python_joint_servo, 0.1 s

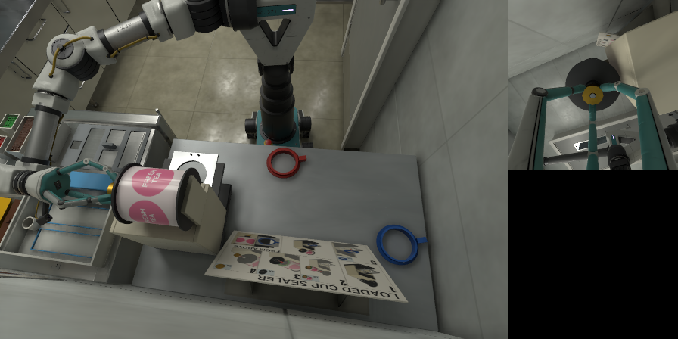R joints 98 70 -110 61 9 95 -56, 602 -371 344, 11 99 0, -77 9 -63, 34, tips 0 -23 198, 21 10 198, -21 11 198. Torso joints 249. Base. Camera 801 -5 887, -41 -9 -91, -2 100 -9
arm.servo_j([1.712, 1.225, -1.928, 1.059, 0.150, 1.650, -0.981])
arm.gripper.move(0.034)
arm.move_thumb(0.000, -0.023, 0.198)
arm.move_index(0.021, 0.010, 0.198)
arm.move_middle(-0.021, 0.011, 0.198)
torso.move(0.249)
base.move(0.000, 0.000, 0.000)

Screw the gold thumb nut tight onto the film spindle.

arm.servo_j([1.797, 1.219, -2.049, 1.071, 0.189, 1.648, -0.412])
arm.gripper.move(0.019)
arm.move_thumb(0.000, 0.001, 0.190)
arm.move_index(-0.012, -0.007, 0.184)
arm.move_middle(0.009, -0.010, 0.184)
torso.move(0.248)
